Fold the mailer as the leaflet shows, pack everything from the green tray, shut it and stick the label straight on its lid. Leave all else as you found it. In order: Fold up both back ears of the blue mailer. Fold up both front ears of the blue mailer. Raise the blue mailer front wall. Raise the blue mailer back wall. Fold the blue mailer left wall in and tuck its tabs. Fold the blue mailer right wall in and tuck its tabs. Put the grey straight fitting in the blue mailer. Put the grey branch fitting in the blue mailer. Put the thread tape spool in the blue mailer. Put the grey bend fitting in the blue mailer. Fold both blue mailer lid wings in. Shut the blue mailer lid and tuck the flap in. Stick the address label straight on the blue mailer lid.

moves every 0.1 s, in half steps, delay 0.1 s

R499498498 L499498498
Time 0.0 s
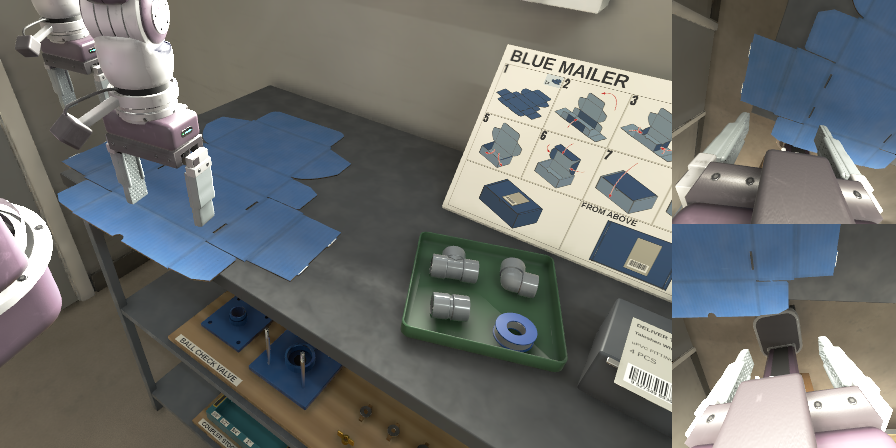C538 R457587370500600501592500460094e455463347 L399592449500600500591500459094e384484404

B503504494
B511514479
B521526461
B528534448
B531537444
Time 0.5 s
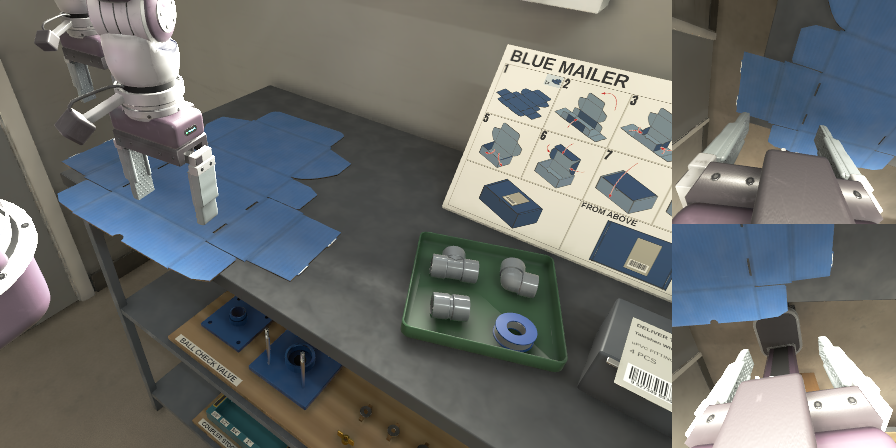C538 R458586373500600501588501452094e454463350 L407592456500600501587501452094e387485411

B529535449
B521526462
B511513479
hold
hold
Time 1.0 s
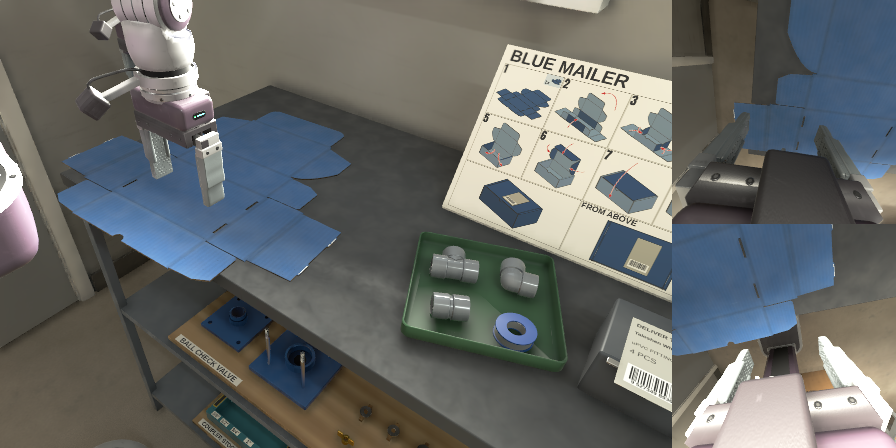C538 R460587382500600500580500441094e453463359 L421593472500600500580500440094e396484429

hold
hold
hold
hold
hold
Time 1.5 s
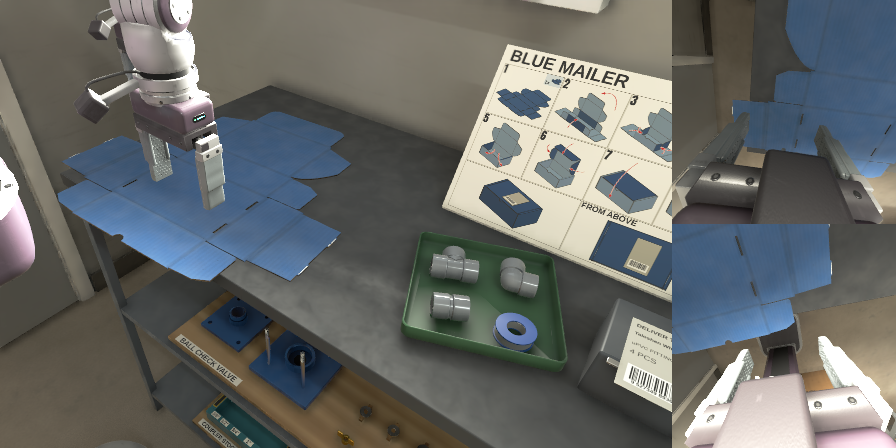C538 R460587381500600500581500441094e453463359 L421593471500600500580500440094e397485429

hold
hold
hold
R500506500e501508502 L500506500e501510502
R500520500e501522502 L500520500e501522502
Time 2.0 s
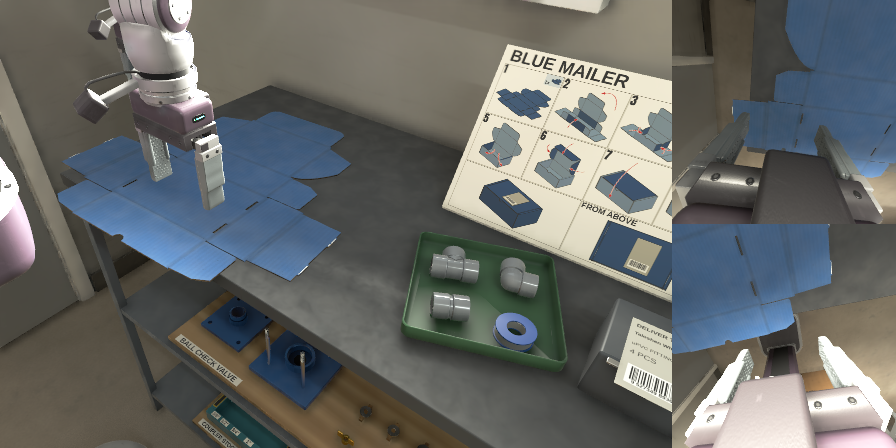C538 R460587381500600500581500441094e453463359 L421593471500600500580500440094e396485429

R499536498e501536504 L499534498e501536502
R499546498e502546506 L499544498e501546502
R499546498e502548506 L499546498e501550502
R499544498e501546502 L499546498e501548502
R499540498e500542500 L499538498e500542500
